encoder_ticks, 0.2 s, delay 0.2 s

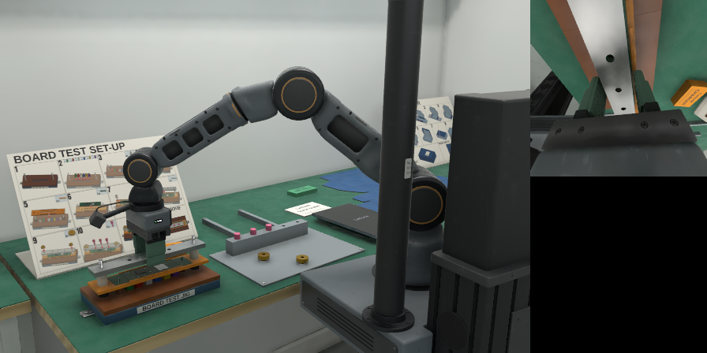R joints -60 42 80 0 58 -40, 335 467 890, 0 0 -100, 99 17 0, 43. Torso joints 452. Base. Camera -693 756 1322, 85 -47 -25, -48 -88 -1
1370,2526,2954,2046,2712,1594,43,452,0,0,2048

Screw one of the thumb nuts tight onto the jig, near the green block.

1378,2476,2975,2046,2741,1557,43,452,0,0,2048
